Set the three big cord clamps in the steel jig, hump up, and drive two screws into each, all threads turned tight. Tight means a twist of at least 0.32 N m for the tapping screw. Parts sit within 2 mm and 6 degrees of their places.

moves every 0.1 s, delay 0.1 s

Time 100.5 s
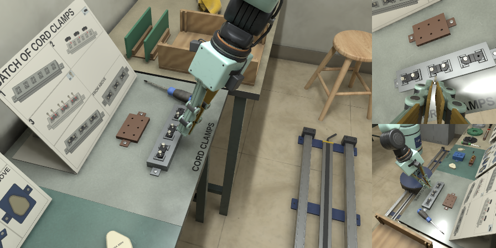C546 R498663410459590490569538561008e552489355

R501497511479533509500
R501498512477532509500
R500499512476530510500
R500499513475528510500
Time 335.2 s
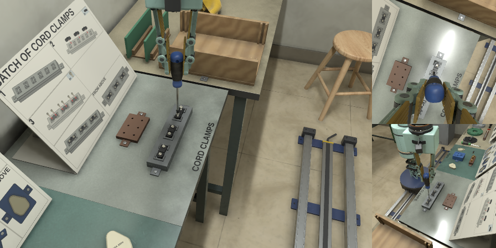C546 R492627428500600500598500479032e534478338

R498505501500541501500
R498505501500541501500
R499505501500541501500
R498505501501541501500
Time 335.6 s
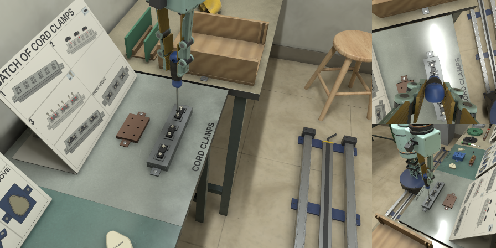C546 R491627429500600500568499427032e534479339

R499505501501541501500
R499505501501542501500
R499505502500542501500
R499505502500542501500
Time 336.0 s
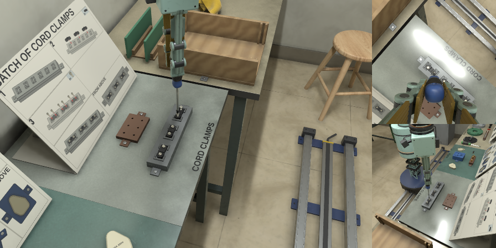C546 R491627429500600500521500402032e533479339

R499505502501542500500
R500505501501541500500
R500505501501541501500
R501505502501542501500
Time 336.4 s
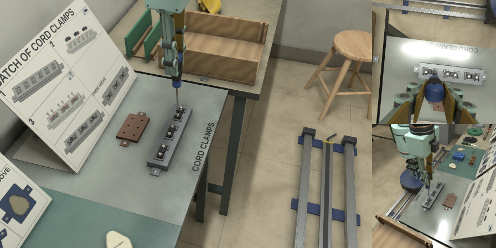C546 R491627430501600500461500408032e533480340

R501505501501538500500
R500505500501522500500
R500505500
hold
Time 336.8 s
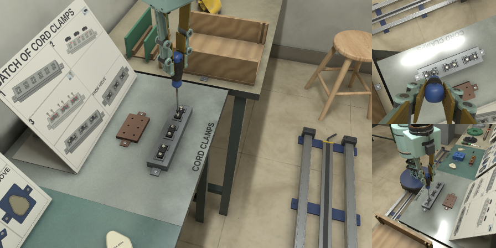C546 R491627430500600500427500431032e534480340

hold
R500499500500496500500
R499494499500488500500
R499493498500475500500
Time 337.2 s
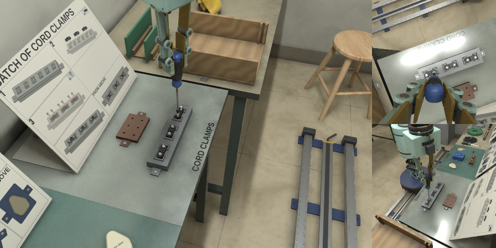C546 R491627430500600500431500427032e534480340

R499496498500465500500
R499500499500461500500
R499500499500460500500
R500500498500459500500
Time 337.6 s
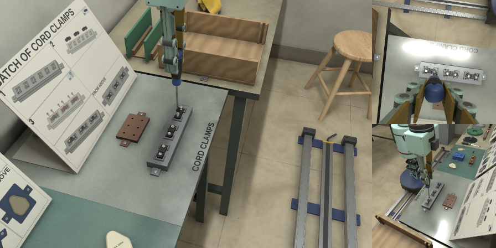C546 R490626429500600500485500401032e534479339

R500500498500460500500
R500500498500461499500
R501499498500461499500
R501500498499461500500
